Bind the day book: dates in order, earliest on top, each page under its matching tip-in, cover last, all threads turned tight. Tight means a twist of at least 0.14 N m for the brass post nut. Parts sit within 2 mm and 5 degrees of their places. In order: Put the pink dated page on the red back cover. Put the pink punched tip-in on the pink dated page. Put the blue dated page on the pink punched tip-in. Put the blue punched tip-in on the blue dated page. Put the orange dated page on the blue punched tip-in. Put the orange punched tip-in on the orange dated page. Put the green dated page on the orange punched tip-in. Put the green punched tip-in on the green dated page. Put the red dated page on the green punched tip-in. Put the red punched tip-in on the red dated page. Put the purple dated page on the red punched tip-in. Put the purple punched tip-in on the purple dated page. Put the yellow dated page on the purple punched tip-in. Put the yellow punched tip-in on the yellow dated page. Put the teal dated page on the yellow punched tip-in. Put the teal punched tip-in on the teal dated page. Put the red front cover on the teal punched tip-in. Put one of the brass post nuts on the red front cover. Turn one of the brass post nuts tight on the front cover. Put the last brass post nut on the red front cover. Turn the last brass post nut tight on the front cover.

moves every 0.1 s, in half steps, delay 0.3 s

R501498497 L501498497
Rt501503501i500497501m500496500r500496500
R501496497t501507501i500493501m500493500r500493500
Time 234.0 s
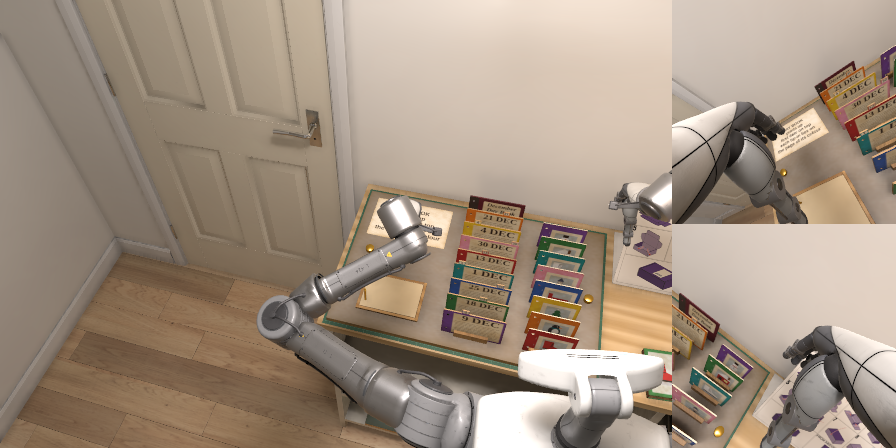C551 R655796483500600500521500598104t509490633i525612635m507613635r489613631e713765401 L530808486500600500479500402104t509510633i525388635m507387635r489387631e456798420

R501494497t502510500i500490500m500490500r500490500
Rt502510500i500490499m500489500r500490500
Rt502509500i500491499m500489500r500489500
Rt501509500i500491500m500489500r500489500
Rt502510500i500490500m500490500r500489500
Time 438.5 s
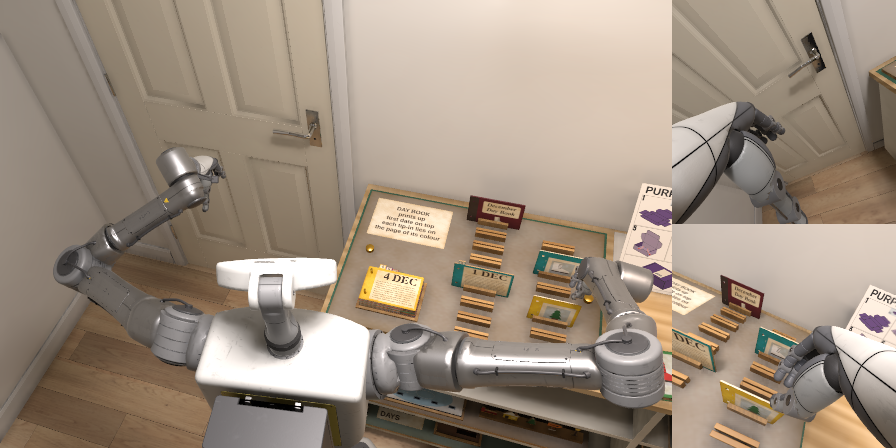C551 R632835460472596501530507595017t516534634i525567635m506567635r489568631e609744364 L400808531500600500485500401104t509510633i525388635m507387635r489387631e330798460

R497538499
R497520497
hold
R498498496
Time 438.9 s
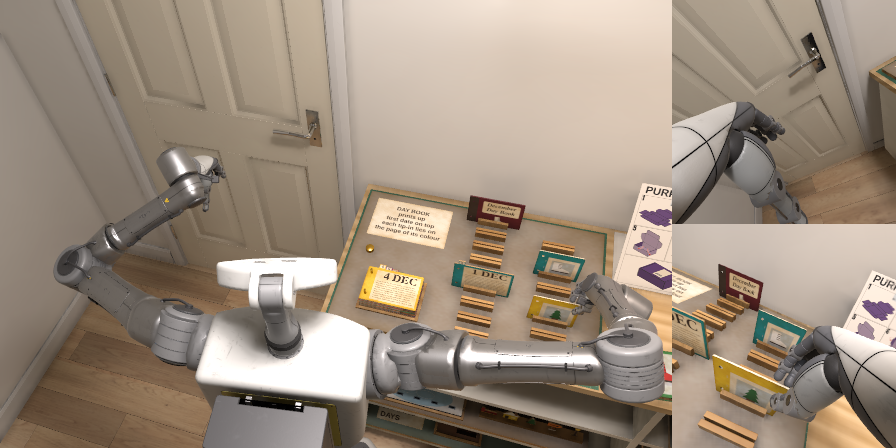C551 R635849457474596508530500595017t516534634i525567635m506567635r489568631e611747366 L400808531500600500485500401104t509510633i525388635m507387635r489387631e330798460

hold
Rt500503500m500499500r500498500
Rt501506500i500496500m500496500r500495500
Rr500495500
Rt501505500i500496500m500496500r500495500
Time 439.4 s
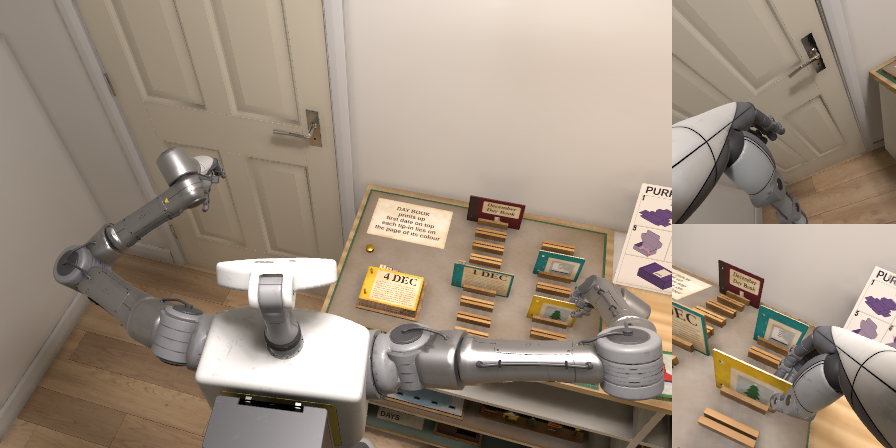C551 R635851457474596508530500595017t516534634i525567635m506567635r489568631e612747368 L400808531500600500485500401104t509510633i525388635m507387635r489387631e330798460

Rt501504500i500496500m500496500r500495500
Rt501504500i500496500m500496500r500495500
Rt501504500i500496500m500496500r500495500
Rt501504500i500496500m500495500r500496500
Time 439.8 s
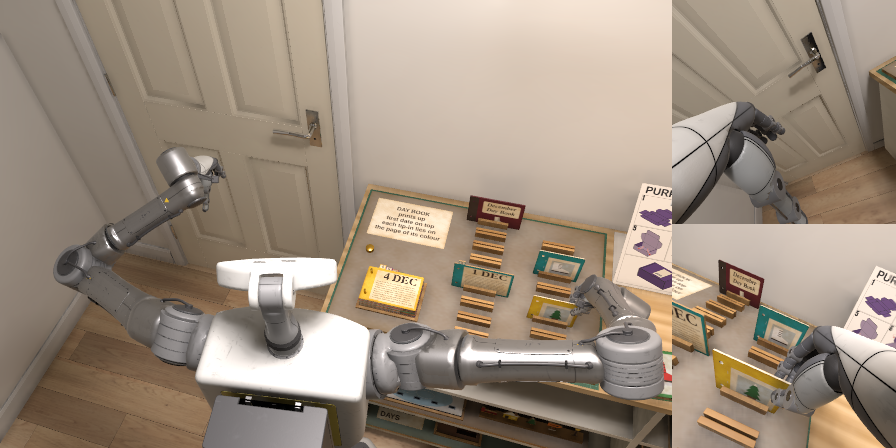C551 R635851457474596508530500596007t517540634i525563635m506563635r489563631e612747368 L400808531500600500485500401104t509510633i525388635m507387635r489387631e330798460

Rt500499500m501500500
Rt501509497i499496499m500499499r500498500
Rt502518493i498493497m500497498
Rt503524490i498490495m499494497
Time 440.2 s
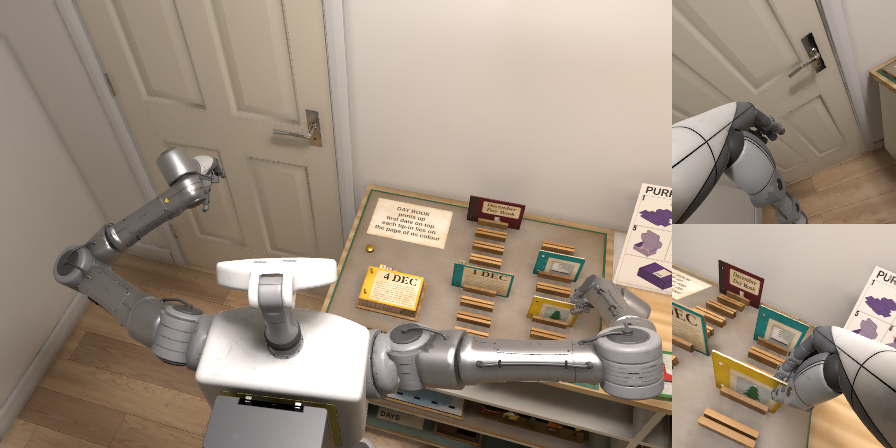C551 R635851457474596508530500596000t517543635i525559636m506559636r489557632e612747368 L400808531500600500485500401104t509510633i525388635m507387635r489387631e330798460

Rt502522491i498489495
Rt502521491i498487494m500492496r500499500
Rt502521491
Rt502521491i497487495
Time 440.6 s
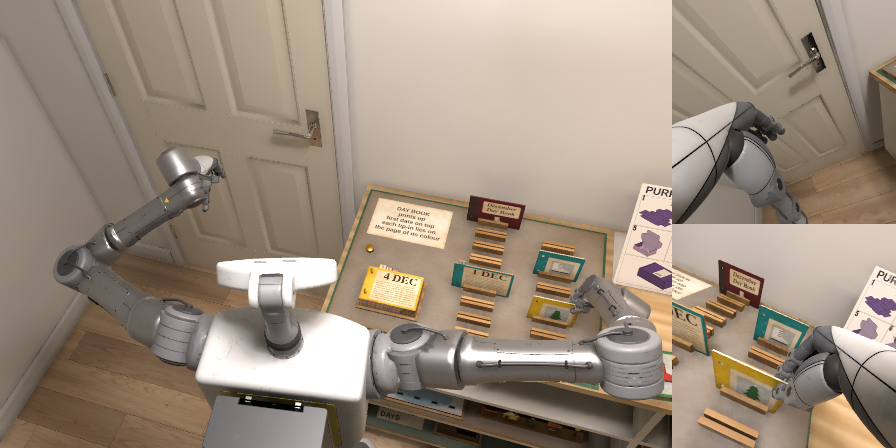C551 R635851457474596508530500596000t518545634i525559636m507559635r489555632e612747368 L400808531500600500485500401104t509510633i525388635m507387635r489387631e330798460

Rt502521491m499493497
Rt502521491
Rt502521491
R497496499t502521491
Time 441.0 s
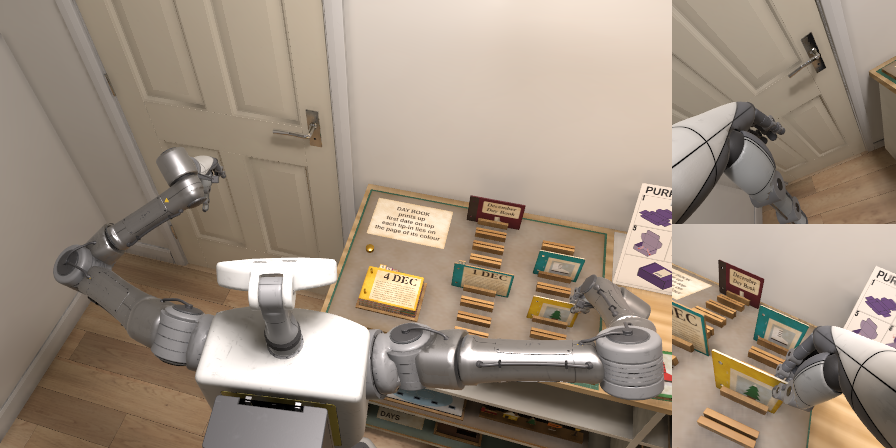C551 R635851457474596508530500595000t518545634i525559635m507559635r489554632e612747368 L400808531500600500485500401104t509510633i525388635m507387635r489387631e330798460

Rt502521491
Rt501521491
Rt501521491
Rt501521491
Rt501521491
Rr500505500
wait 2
Rr500500499
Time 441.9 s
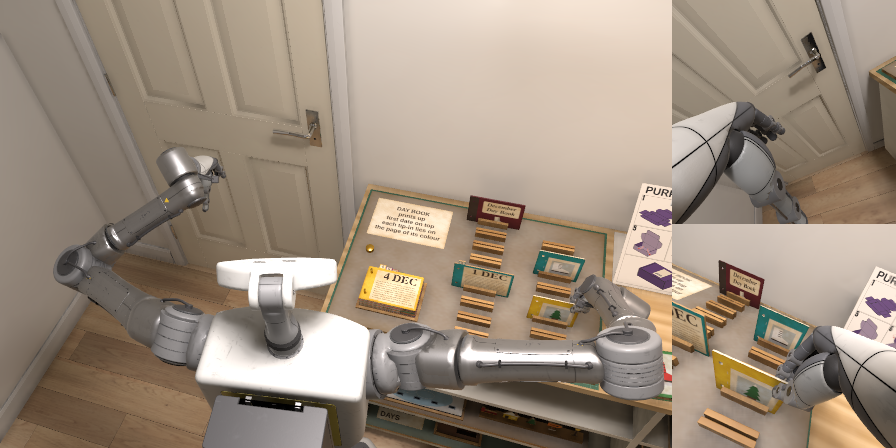C551 R634851457474596508530500596000t518545634i524559635m507559635r489554632e612747368 L400808531500600500485500401104t509510633i525388635m507387635r489387631e330798460

Rr500498498
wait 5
R497482499
R498464501498500501500
R494440507490500502500
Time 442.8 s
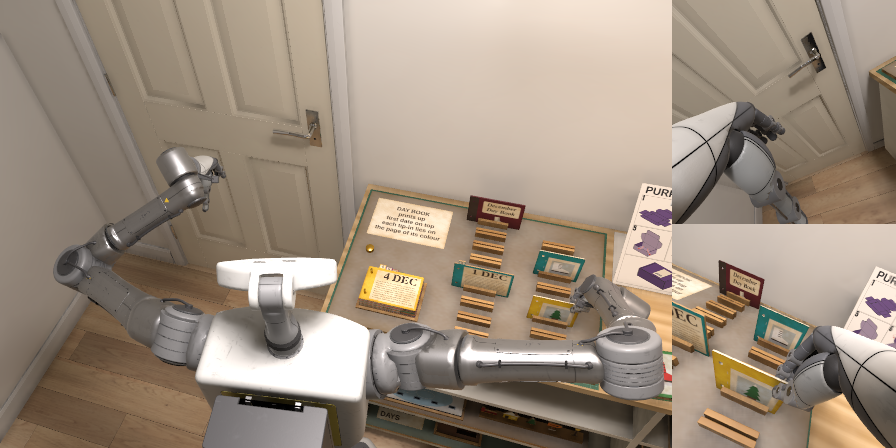C551 R634851457474596508530500596000t518545634i524559635m507559635r489556630e612747368 L400808531500600500485500401104t509510633i525388635m507387635r489387631e330798460

R493422518482502503500
R491416530471504504500
R492418536465506504500
R491420539461506506500
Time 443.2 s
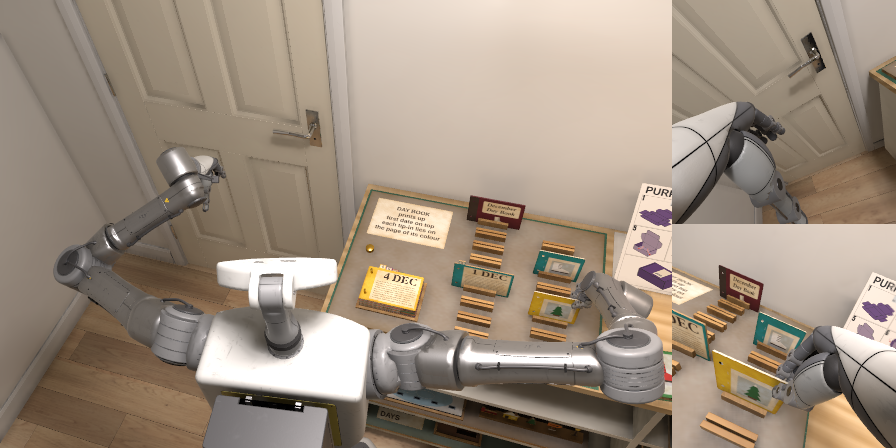C551 R634845458473596505530503595000t518545634i524559636m507559635r489556630e611746365 L400808531500600500485500401104t509510633i525388635m507387635r489387631e330798460

R489422540461506506500
R480426539461506506500
R465436539461504506500
R434458539464504507500
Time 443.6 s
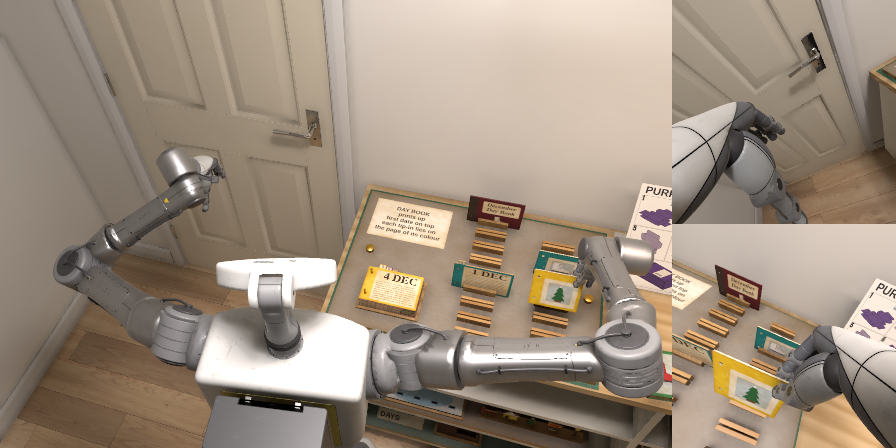C551 R633830463470595487532523592000t518546634i524559636m507559635r489556630e612746370 L400808531500600500485500401104t509510633i525388635m507387635r489387631e330798460

R407480538466504506500
R391496534469504505500
R386504530471502504500
R387510527472502506500e496510580
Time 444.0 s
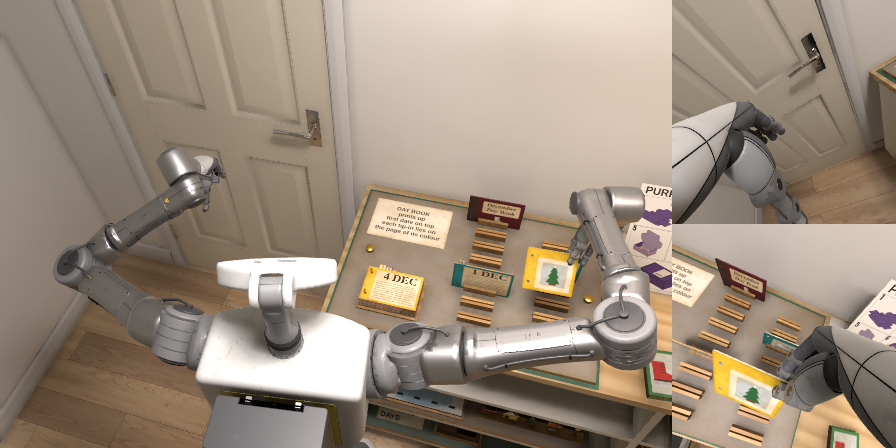C551 R628816470465586464535548581000t518546634i524559636m507559635r489556630e615749384 L400808531500600500485500401104t509510633i525388635m507387635r489387631e330798460

R388510529472504506500e492512586
R386508530474504505500e488514592
R386510528474504505500
R387510527474504505500
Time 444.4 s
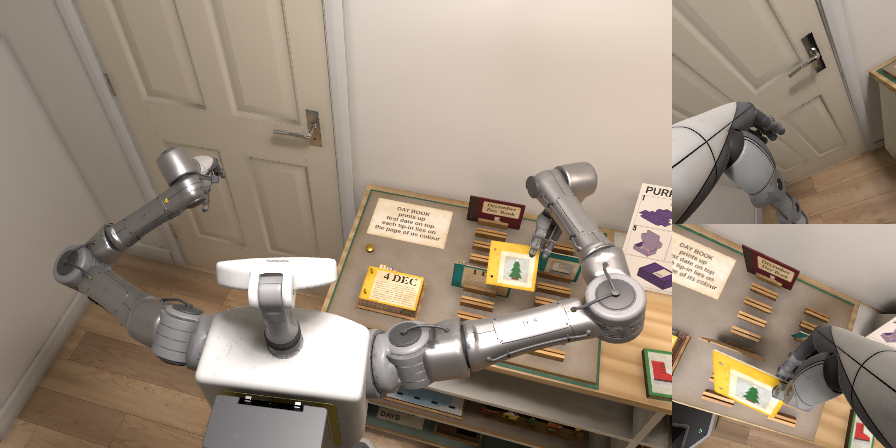C551 R605815476462575447535565567000t518546634i524559636m507559635r489556630e615752399 L400808531500600500485500401104t509510633i525388635m507387635r489387631e330798460

R390510528474504505500
R390510528474504505500
R388510529474504505500
R389510526474504505500e453516597
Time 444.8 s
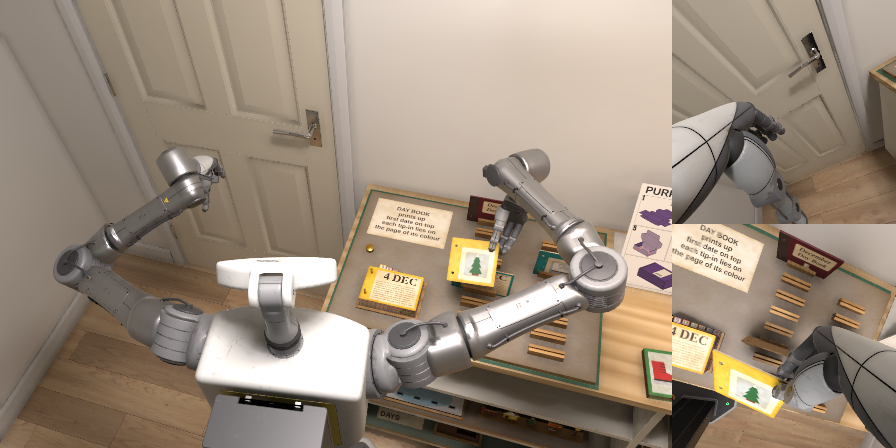C551 R579817483457561433535579550000t518546634i524559636m507559635r489556630e612755416 L400808531500600500485500401104t509510633i525388635m507387635r489387631e330798460

R391512525472504506500
R393520525472506506500
R397536523470506506500
R416562517466506506500
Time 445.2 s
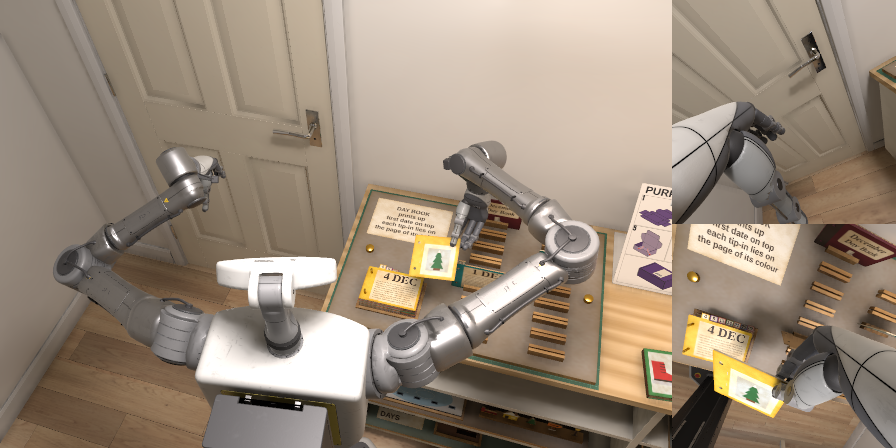C551 R556819488454546424534588533000t518546634i524559636m507559635r489556630e604759436 L400808531500600500485500401104t509510633i525388635m507387635r489387631e330798460

R438584512464506507500
R460592504467506505500
R478590499476504504500
R489568496486502502500
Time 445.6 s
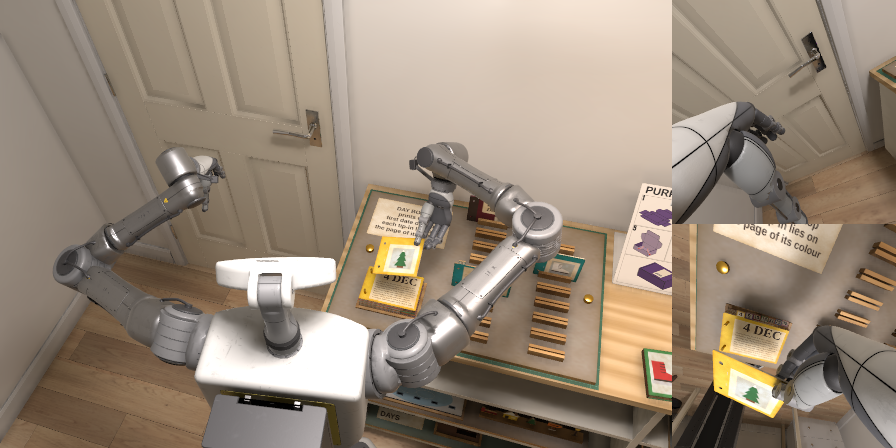C551 R535826493450526418531595510000t518546634i524559636m507559635r489556630e592767454 L399808531500600500485500401104t509510633i525388635m507387635r489387631e330798460

R498544496e481528512
R501520497
hold
hold
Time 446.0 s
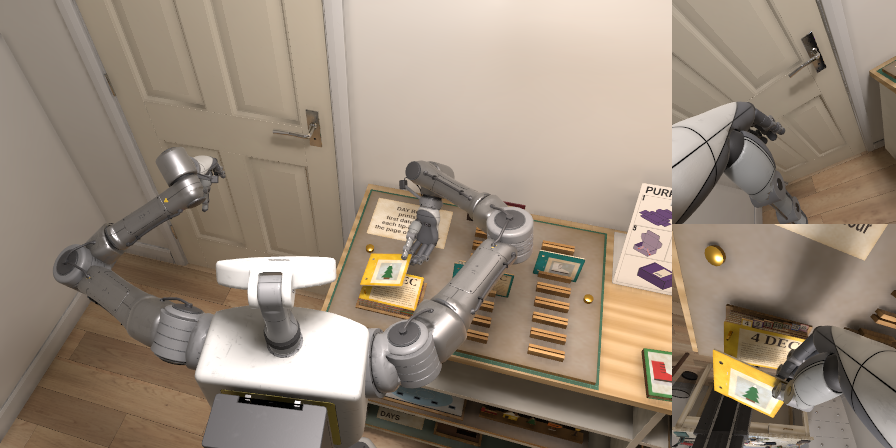C551 R529842494447508416528596492000t518546634i524559636m507559635r489556630e583782462 L399808531500600500485500401104t509510633i525388635m507387635r489387631e330798460

hold
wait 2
R503498497
hold
hold
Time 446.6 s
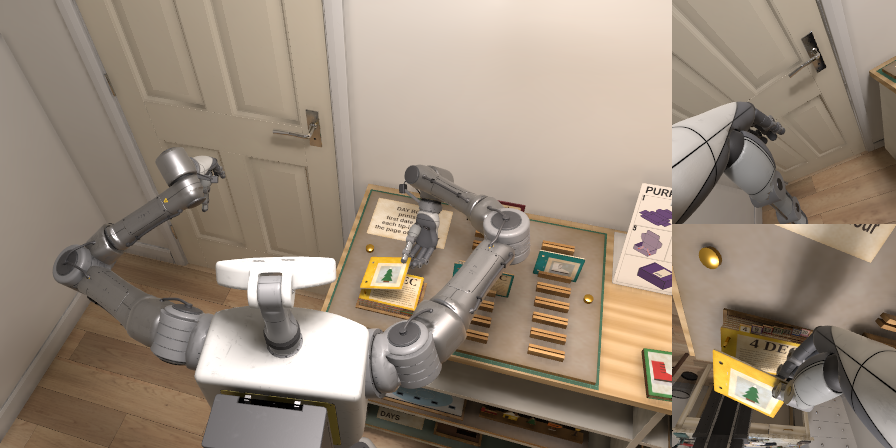C551 R529846494447508416528596491000t518546634i524559636m507559635r489556630e582783463 L399808531500600500485500401104t509510633i525388635m507387635r489387631e330798460

hold
R495510498508500503500
R490522498515498504500
R494526496512498503500
R498524496
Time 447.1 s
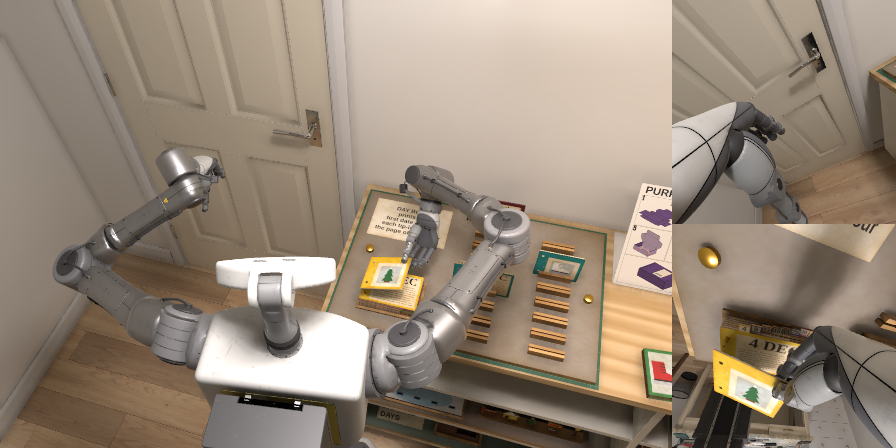C551 R529846494447508416528596491000t518546634i524559636m507559635r489556630e582783463 L399808531500600500485500401104t509510633i525388635m507387635r489387631e330798460

R501520497
R499516498
R499512498
R501512497
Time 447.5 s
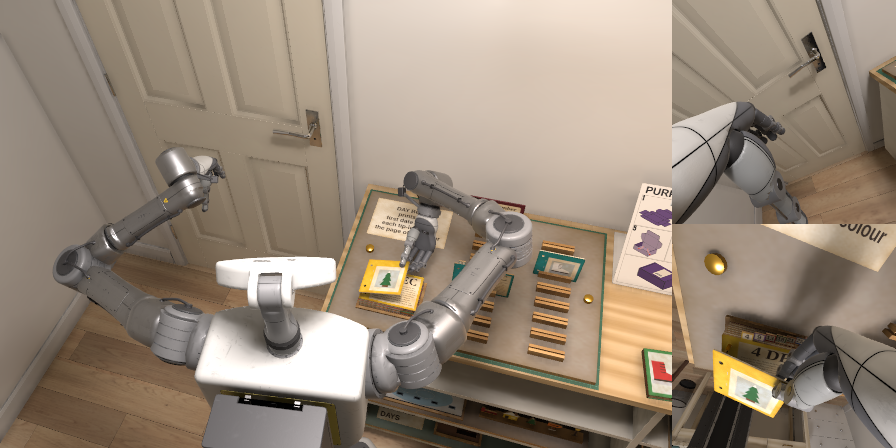C551 R528851494447513416526597498000t518546634i524559636m507559635r489556630e583785462 L399808531500600500485500401104t509510633i525388635m507387635r489387631e330798460

R501510497
R501510497502500499500
R498508496502500495500
R498504494505500491500
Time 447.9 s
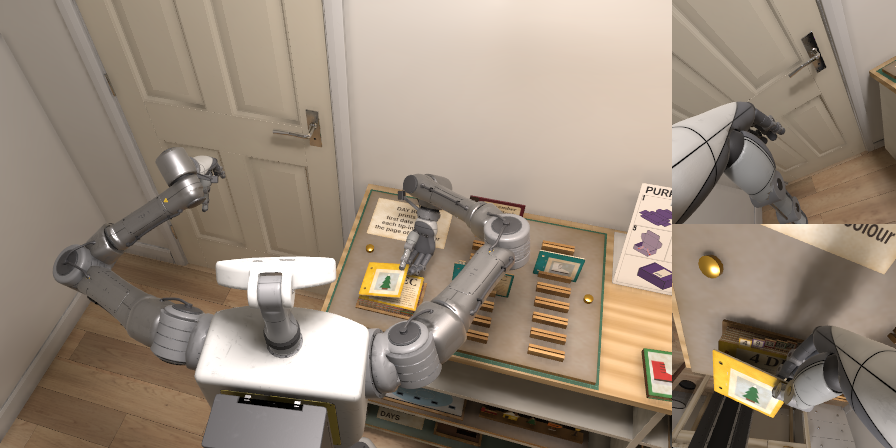C551 R527854494447513416526596498000t518546634i524559636m507559635r489556630e583787462 L399808531500600500485500401104t509510633i525388635m507387635r489387631e330798460

R498500496
hold
hold
hold
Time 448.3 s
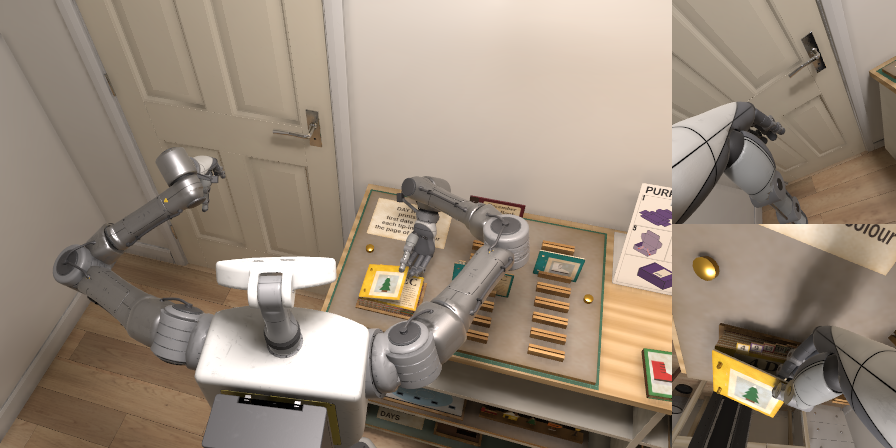C551 R527856494448515416528596499000t518546634i524559636m507559635r489556630e583787462 L399808531500600500485500401104t509510633i525388635m507387635r489387631e330798460

Rt499493500i500504501m500499500
Rt499495499i499505500m500499500
Rt500496498m500500499
Rt499493499i500505500
Rt499497501i501501500m500501500
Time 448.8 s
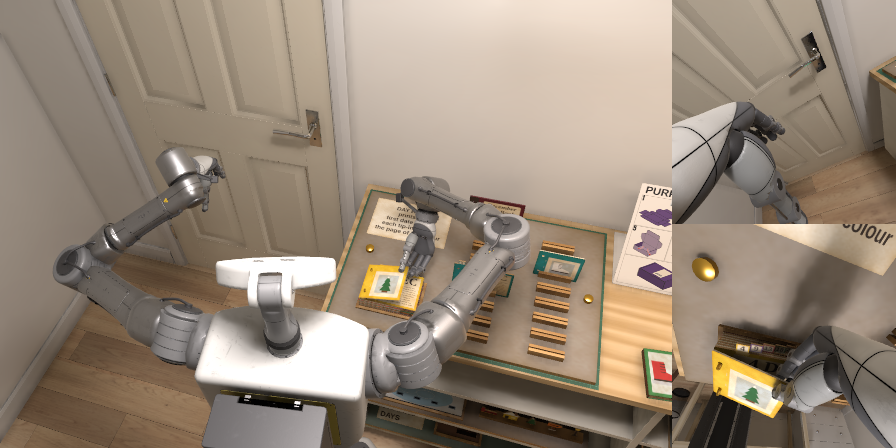C551 R527856494448517416530595500000t517543634i524560636m507559635r489556630e583787462 L399808531500600500485500401104t509510633i525388635m507387635r489387631e330798460

Rt500499502i501499500m500500501
hold
hold
hold
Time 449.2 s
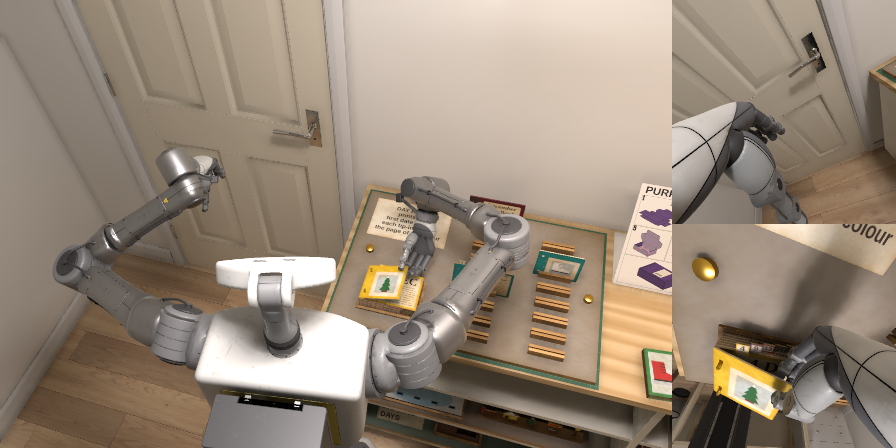C551 R527856494448517416530595500009t516537633i524564636m507559635r489556630e583787462 L399808531500600500485500401104t509510633i525388635m507387635r489387631e330798460

hold
R510498509t500498500i501502500m500506500r500509502
R521494519t499495500i501504500m500508500r500511502
R534482533i500504500
R543464538502500499500r500504500
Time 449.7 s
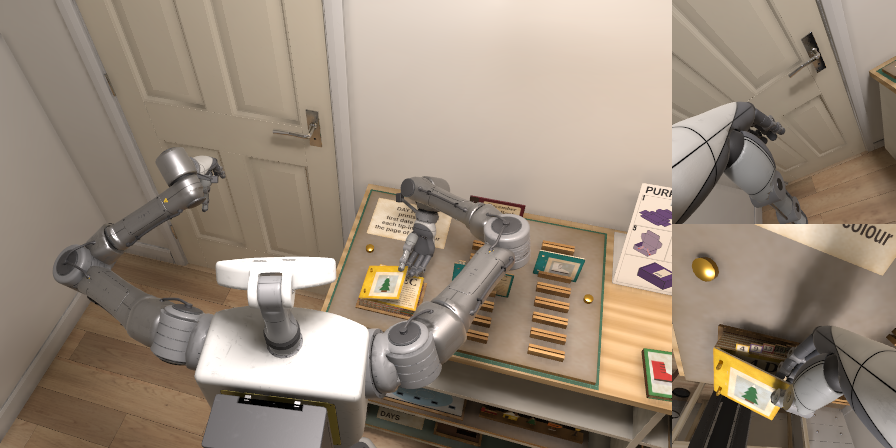C551 R527856494448517416530595500006t517539634i524563636m507559636r489556630e583787462 L399808531500600500485500401104t509510633i525388635m507387635r489387631e330798460

R533438527514498496500t500499500
R519416509528496494500e534428479
R512408497537494495500
R514412492537494495500
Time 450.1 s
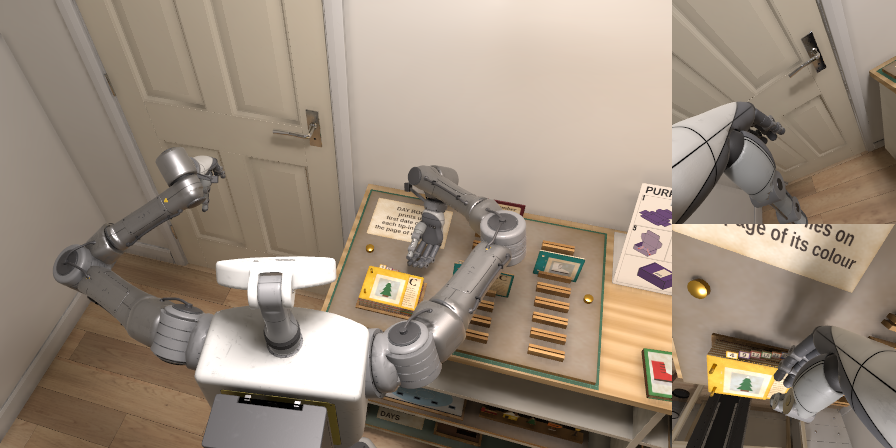C551 R534852502448518417530595502017t516534634i525567636m507567636r489567631e581786464 L399808531500600500485500401104t509510633i525388635m507387635r489387631e330798460

R522426490537494495500
R532440488537494495500
R544458485537494495500
R555470481537494495500
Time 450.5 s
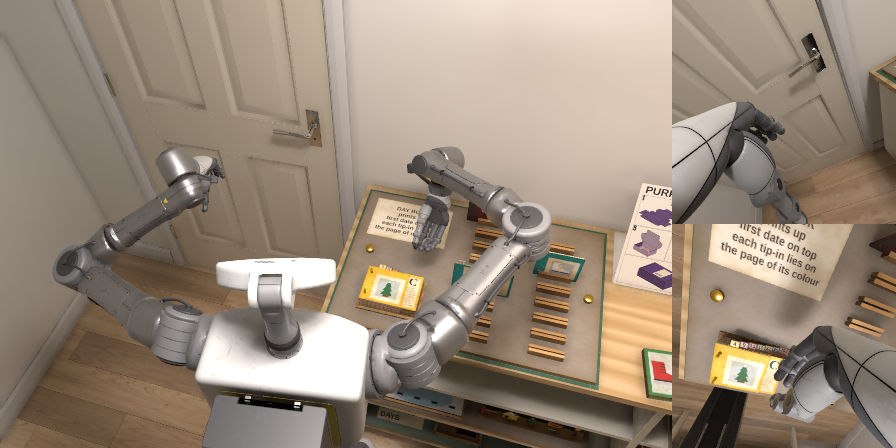C551 R537837502452538421533591524017t516534634i525567636m507567636r489567631e590771456 L399808531500600500485500401104t509510633i525388635m507387635r489387631e330799460

R565482478537494495500
R573492477537494495500
R575498476537494495500
R577498475537494495500e540484406
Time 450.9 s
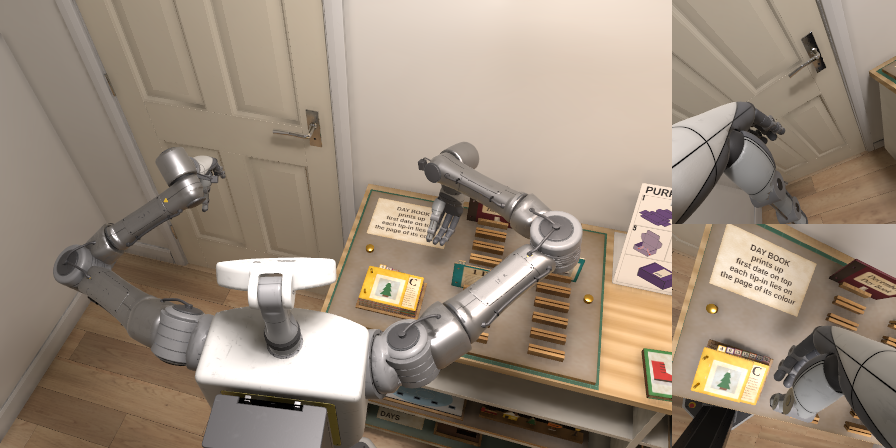C551 R547828499458563434535578552017t516534634i525567636m507567636r489567631e600762442 L400808531500600500485500401104t509510633i525388635m507387635r489387631e330799460

R577496475539494494500
R574498474539494494500
R574500474537496495500
R575500476537496495500
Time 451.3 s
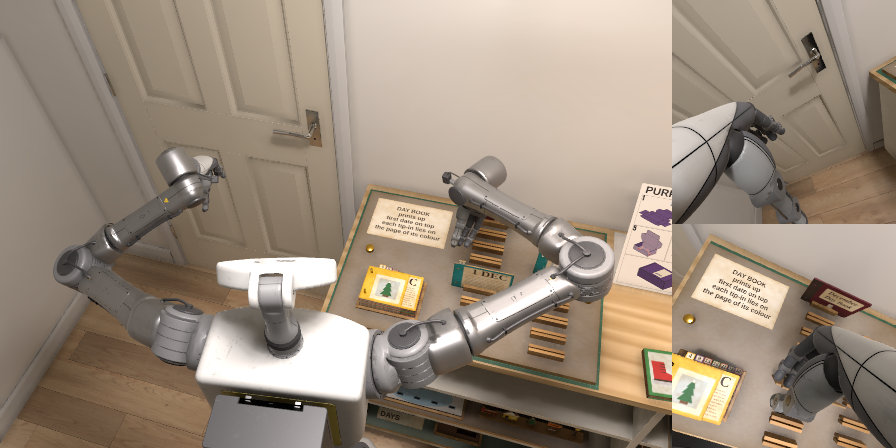C551 R561828496463578450535562570017t516534634i525567636m507567636r489568631e610759423 L400808531500600500485500401104t509510633i525388635m507387635r489387631e330798460

R576500474537494495500
R573504473537494495500
R568516466539496494500
R559532461539496494500
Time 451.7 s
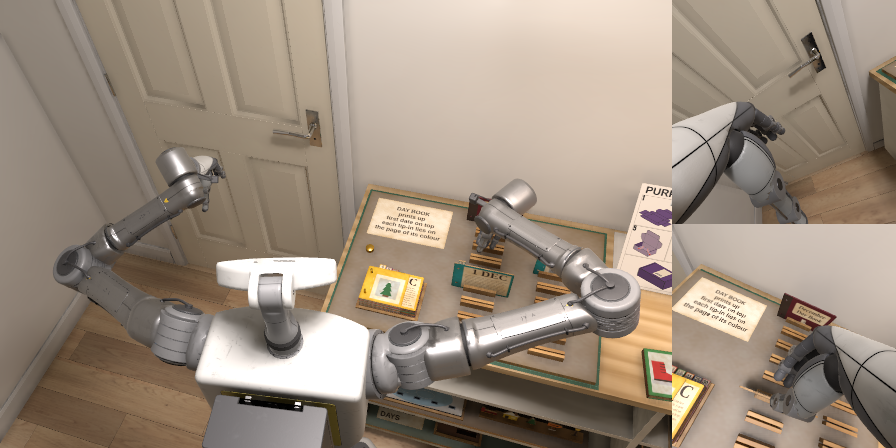C551 R579828492468591474534536587017t516534634i525567636m507567636r489568631e615756401 L400808531500600500485500401104t509510633i525388635m507387635r489387631e330798460

R546550456535496496500
R534562459529496496500
R516570471517496499500
R503570486
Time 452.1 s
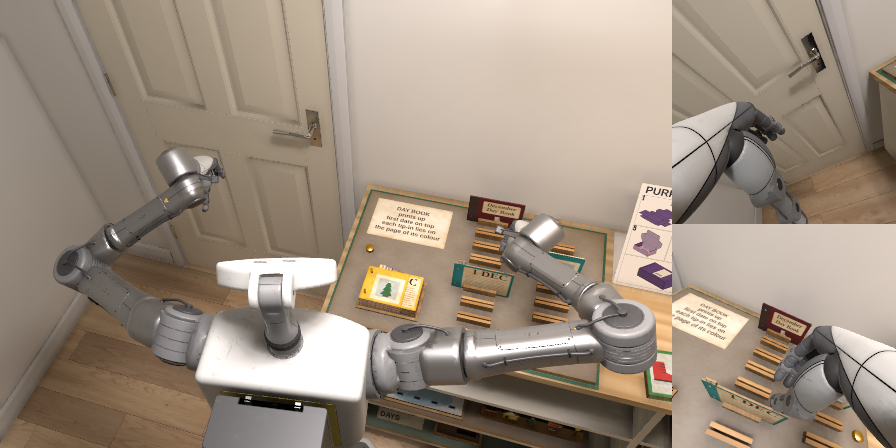C551 R593833487473596499531510594017t516534634i525567636m507567636r489568631e615752382 L400808531500600500485500401104t509510633i525388635m507387635r489387631e330798460

R498558496
R497542499
R497520499
hold
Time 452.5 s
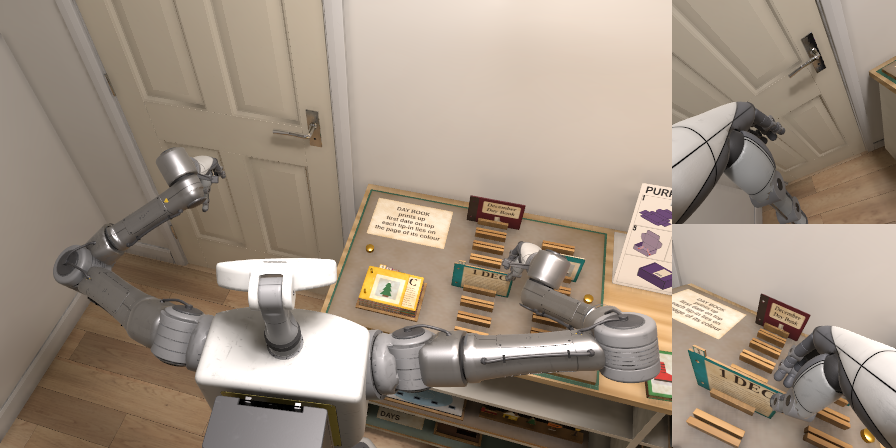C551 R597847482474596508529500596017t516534634i525567636m507567636r489568631e615753378 L400808531500600500485500401104t509510633i525388635m507387635r489387631e330798460

hold
hold
hold
hold
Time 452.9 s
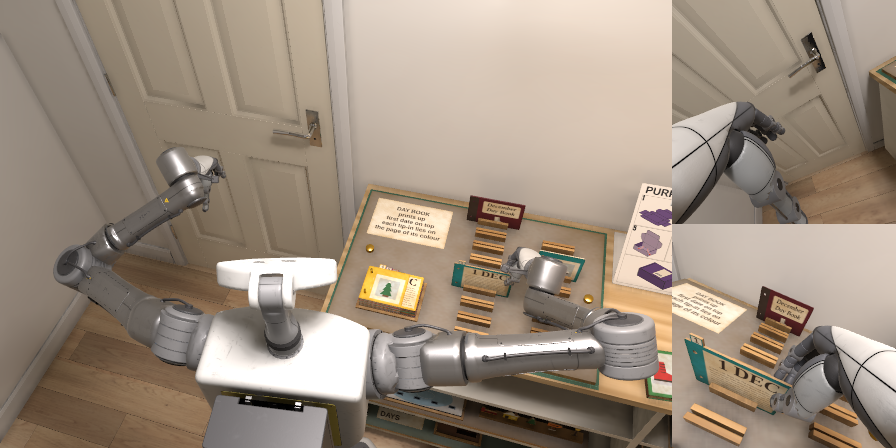C551 R597851482474596508529500596017t516534634i525567636m507567636r489568631e616756380 L400808531500600500485500401104t509510633i525388635m507387635r489387631e330798460

hold
R497498499
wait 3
Rt501504500i500496500m500496500r500497500
Rt501505500i500495500m500494500r500495500
Rt501505500i500494500
Rt501504500i500494500m500494500r500495500
Rt501504500i500494500m500494500r500495500
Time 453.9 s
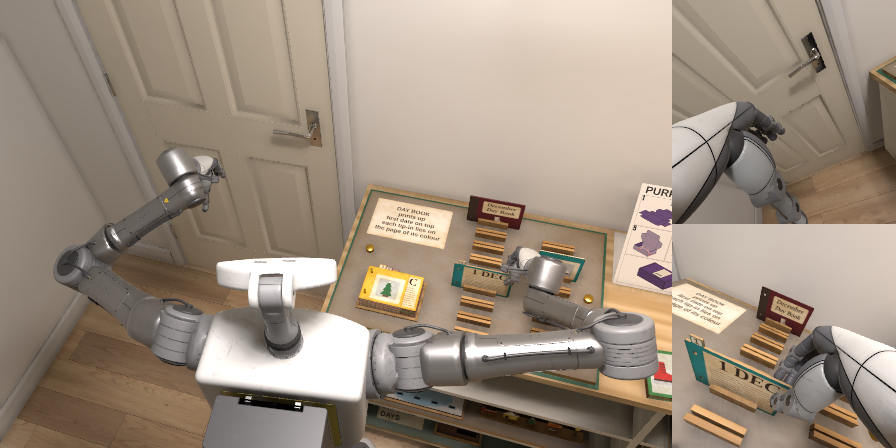C551 R596851482474596508529500596016t516535634i525566636m507566636r489567631e616756380 L400808531500600500485500401104t509510633i525388635m507387635r489387631e330798460

Rt501504500i500494499m500494499r500495500
Rt500502500r500495500
Rt501508497i499496498r500493500
Rt502517493i498492496m499496497
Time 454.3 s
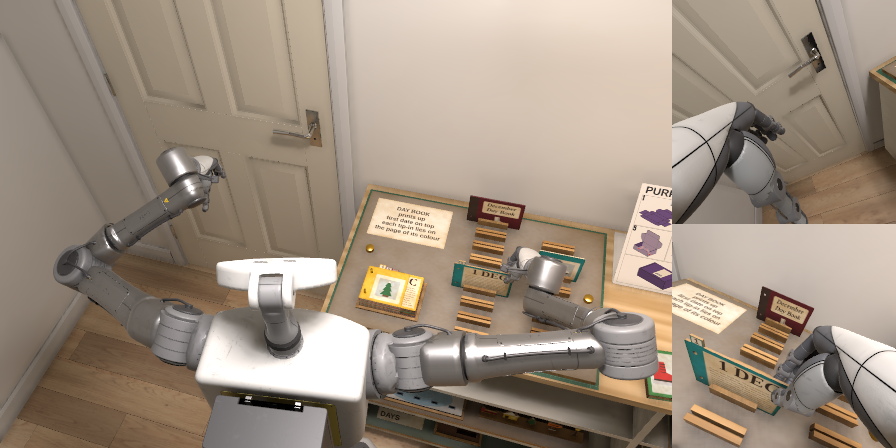C551 R596851482474596508529500596002t517540634i525559636m507559636r489560631e616756380 L400808531500600500485500401104t509510633i525388635m507387635r489387631e330798460

Rt503523490i498489495m499494496
Rt502521491
Rt502520492i498488495m500493497
Rt502520492i497488495
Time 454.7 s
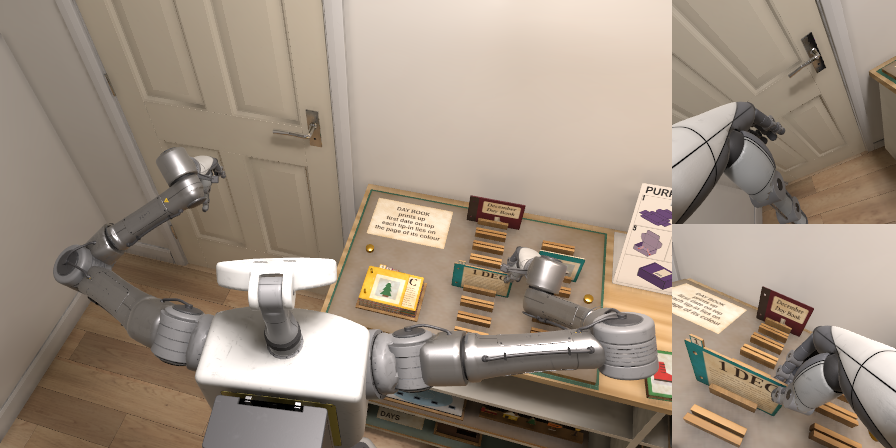C551 R596851482474596508529500596000t517542634i525557635m507557636r489553632e616756380 L400808531500600500485500401104t509510633i525388635m507387635r489387631e330798460

Rt502520492
Rt502520492
Rt502520492
Rt502520492
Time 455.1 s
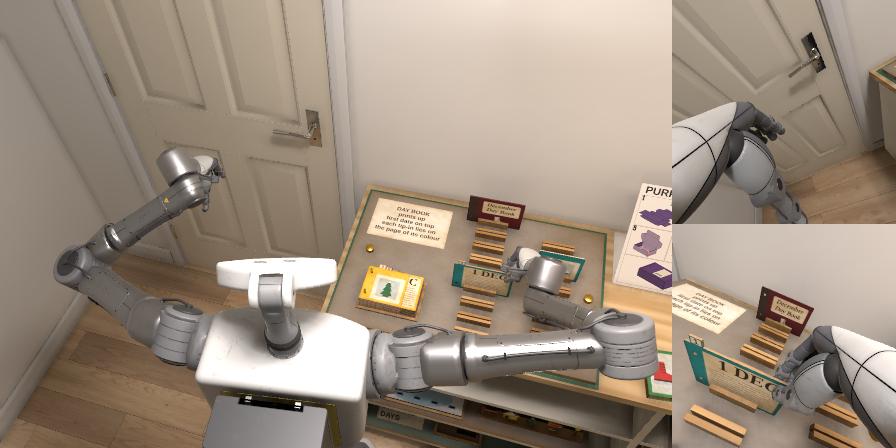C551 R596851482474596508529500596000t517543634i526557635m507557635r489552631e616756380 L400808531500600500485500401104t509510633i525388635m507387635r489387631e330798460

Rt501520492
R498498496t501520492
Rt501520492
Rt501520492
R497500497t501520492
Rr500505500
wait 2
Rr500501499
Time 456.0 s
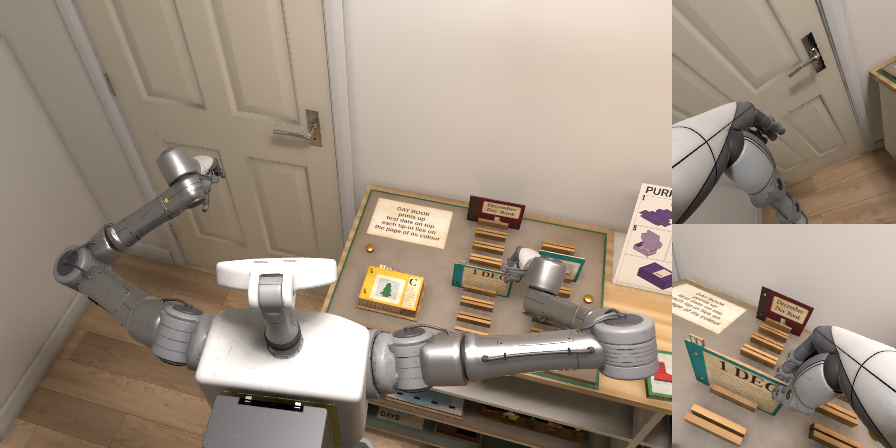C551 R596851482474596508529500596000t517543634i525557635m507557635r489552631e616756380 L400808531500600500485500401104t509510633i525388635m507387635r489387631e330798460

hold
Rr500499498
hold
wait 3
R499484498
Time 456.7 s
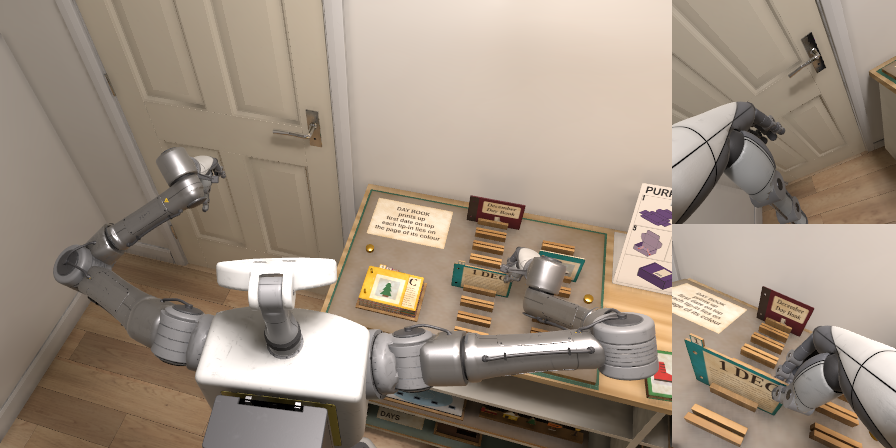C551 R596851482474596508529500596000t517543634i525557635m507557635r489555629e616756380 L400808531500600500485500401104t509510633i525388635m507387635r489387631e330798460

R500466500
R500446509494502501500
R496434515486502502500
R493430525476502504500
R491428534467504505500
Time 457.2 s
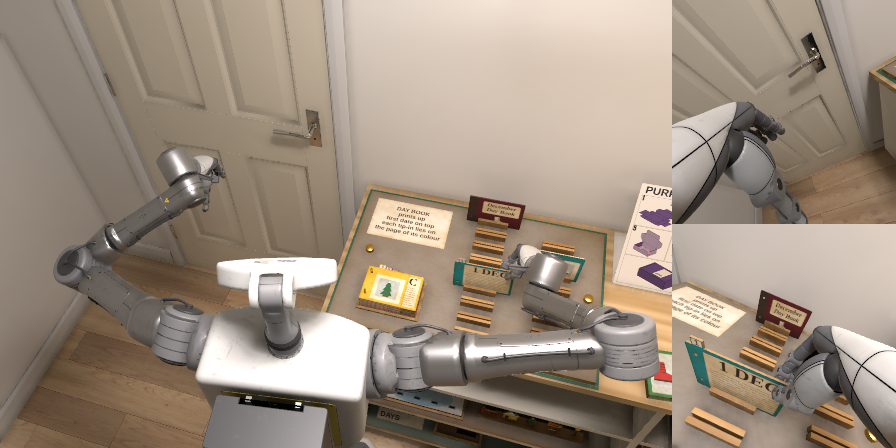C551 R597847483474596508530500595000t517543634i525557635m507557635r489555629e616755379 L400808531500600500485500401104t509510633i525388635m507387635r489387631e330798460

R489426544462504508500
R489424546460504509500e502504584
R486426543461502506500e497502597
R483430540461504506500e492504602
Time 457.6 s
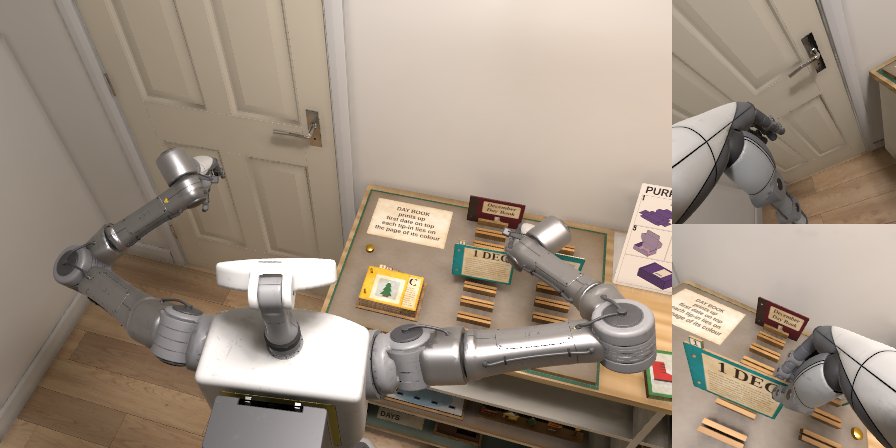C551 R596833488470595491532519593000t517543634i525557635m507557635r489555629e615752383 L400808531500600500485500401104t509510633i525388635m507387635r489387631e330798460

R470448531461504506500e486504604
R453470518461504506500
R438490507461504506500
R428506499461504506500
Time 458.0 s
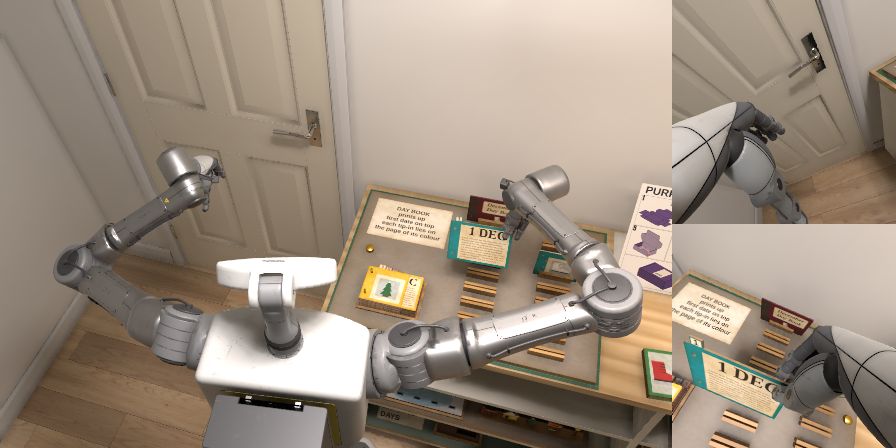C551 R592819496464587467532545583000t517543634i525557635m507557635r489555629e615753400 L400808531500600500485500401104t509510633i525388635m507387635r489387631e330798460

R421514495461504506500
R421516493461504506500
R421514493462504508500
R421516493462504508500
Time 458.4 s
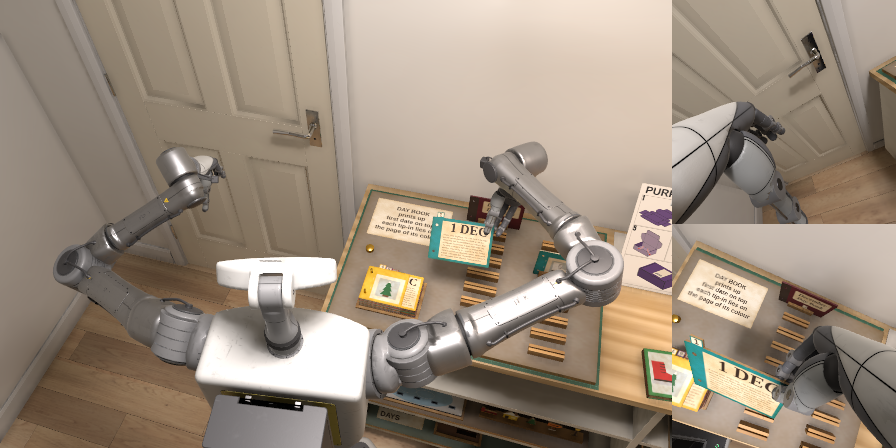C551 R579817496459573445532568567000t517543634i525557635m507557635r489555629e611754417 L400808531500600500485500401104t509510633i525388635m507387635r489387631e330798460

R420516491462504508500e463514575
R420516491462506508500
R422522492462506508500
R429532492462504508500
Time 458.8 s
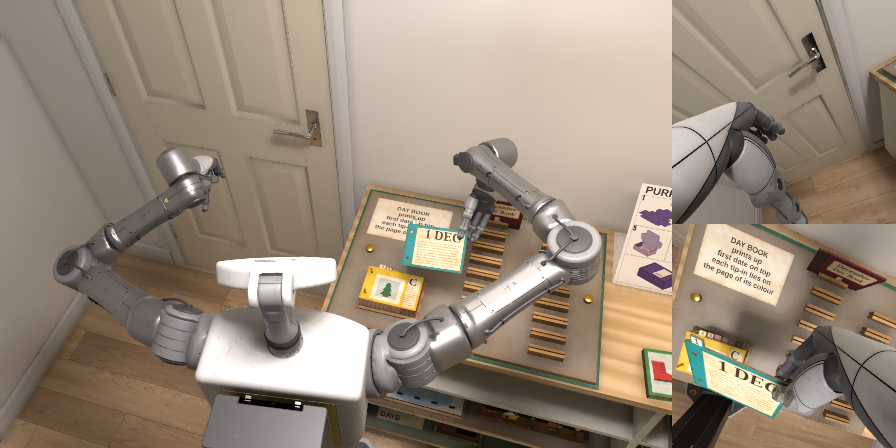C551 R562820494454553429529585544000t517543634i525557635m507557635r489555629e606757432 L400808531500600500485500401104t509510633i525388635m507387635r489387631e330798460

R440550491462504508500
R450566491462504508500
R461576491466504506500
R473580492472504506500
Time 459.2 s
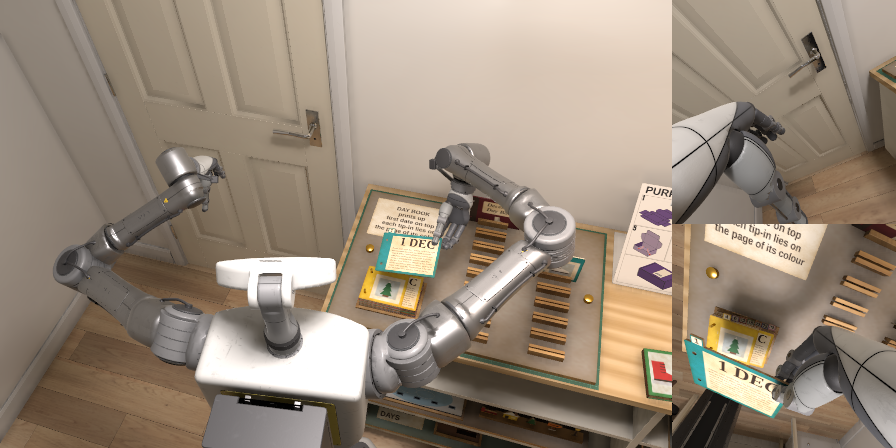C551 R548824492450532420526594521000t517543634i525557635m507557635r489555629e598762445 L399808531500600500485500401104t509510633i525388635m507387635r489387631e330798460

R486568493482502503500
R493550494
R498526496
R501510497
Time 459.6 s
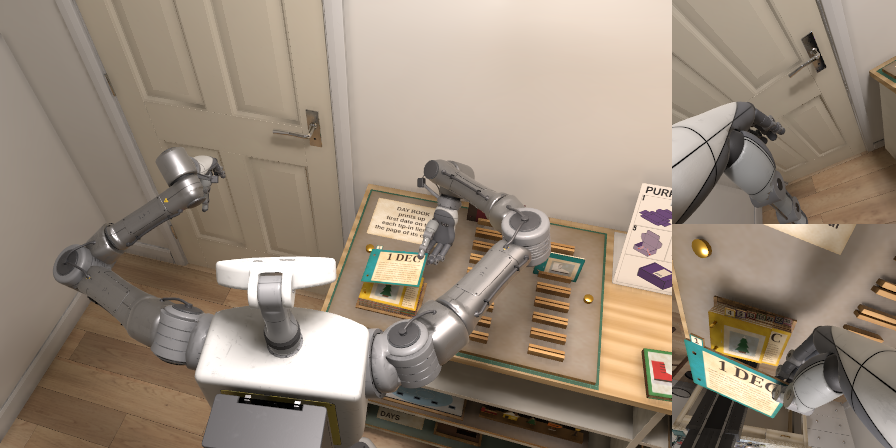C551 R539840491446507416522597495000t517543634i525557635m507557635r489555629e590775456 L400808531500600500485500401104t509510633i525388635m507387635r489387631e330798460

hold
hold
hold
hold
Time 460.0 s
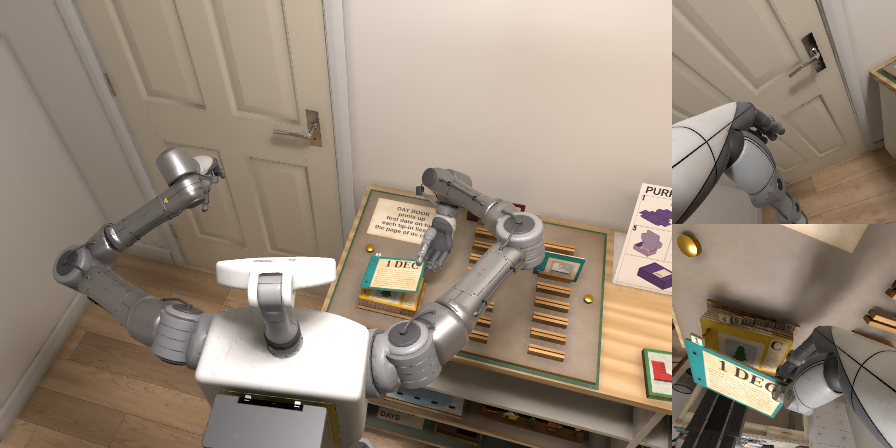C551 R538845491446506416522597493000t517543634i525557635m507557635r489555629e588780458 L399808531500600500485500401104t509510633i525388635m507387635r489387631e330798460

hold
R501498497
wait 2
R496508500506500498500
R489520500509498496500e491498508
R490524498e488506512
R495522498
